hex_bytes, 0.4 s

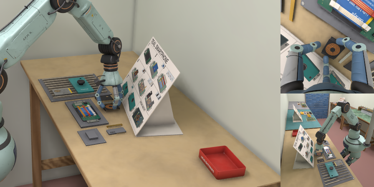R -57 880 1766, 9 98 -18, -40 20 89, 53, tips 0 -28 145, 35 15 146, -35 15 146. Base. Camera 907, 3 42 91, 100 -7 0

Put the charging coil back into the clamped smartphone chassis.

98E7936E9800800800BBA800800800800800800800800800800800800
